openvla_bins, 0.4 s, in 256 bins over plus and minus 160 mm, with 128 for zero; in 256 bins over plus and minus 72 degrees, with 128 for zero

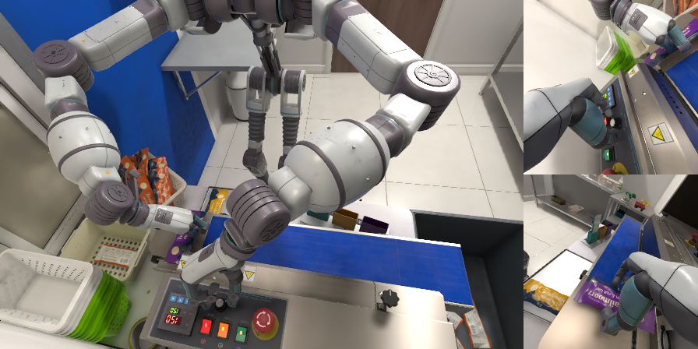R -218 166 844, 10 47 87, 98 11 -18, 33, tips 23 20 141, 24 92 138, 9 56 79. L -90 261 584, 14 88 45, 99 -13 -6, 19, tips 21 -31 153, 23 -85 155, 8 -54 93. Base. Camera 916, -12 -61 -79

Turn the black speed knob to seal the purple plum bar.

138 144 133 127 126 130 39 128 128 128 128 128 128 128 128 128 129 130 132 128 128 128 41 128 128 128 128 128 128 128 128 128 128 128 128
